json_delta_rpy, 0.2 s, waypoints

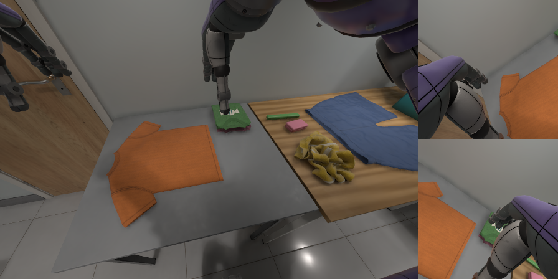R 413 -77 1157, 0 0 -100, 100 0 0, 96, tips 15 -12 123, 21 106 124, 4 106 125, -13 107 122. L 447 208 1178, 0 0 -100, -100 0 0, 96, tips 15 12 123, 21 -106 124, 4 -106 125, -13 -107 122. Base. Head -11 47. Camera 173 -16 1283, 67 -14 -73, -20 -98 0

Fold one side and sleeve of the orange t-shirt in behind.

{"right": {"position": {"x": 5.9, "y": -1.2, "z": -15.0}, "rotation": {"roll": 0.0, "pitch": 0.1, "yaw": 0.0}, "thumb": {"thumb_x": 0.0, "thumb_y": 3.5, "thumb_z": 1.0}, "index": {"index_x": 0.0, "index_y": -1.9, "index_z": 0.5}, "middle": {"middle_x": 0.0, "middle_y": -2.0, "middle_z": 0.0}, "ring": {"ring_x": 0.0, "ring_y": -2.0, "ring_z": 0.0}}, "left": {"position": {"x": 4.4, "y": 0.2, "z": -15.1}, "grip": 0.98, "thumb": {"thumb_x": 0.0, "thumb_y": -5.7, "thumb_z": 1.6}, "index": {"index_x": 0.0, "index_y": 3.9, "index_z": 1.0}, "middle": {"middle_x": 0.0, "middle_y": 2.5, "middle_z": 0.0}, "ring": {"ring_x": 0.0, "ring_y": 3.0, "ring_z": 0.0}}, "base": {"forward": 0.2, "left": 0.0, "turn_left": 0.0}, "head": {"pan": 0.1, "tilt": 0.0}}
